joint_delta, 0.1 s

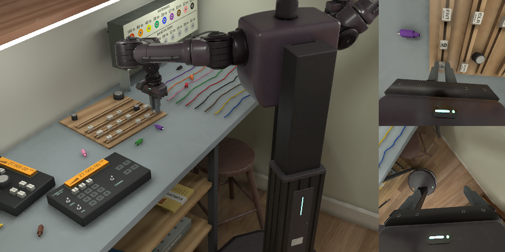R joints 17 135 -7 126 -72 43 123, 326 -394 329, 0 0 -100, 0 -100 0, 110. L joints 80 63 -99 93 -73 -6 61, 462 357 35, 0 0 -100, 85 52 0, 15. Torso joints 804. Base. Camera -1244 736 1038, 81 -25 -53, -31 -95 -3

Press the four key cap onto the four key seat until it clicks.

L504503503505494501502485 B500500500
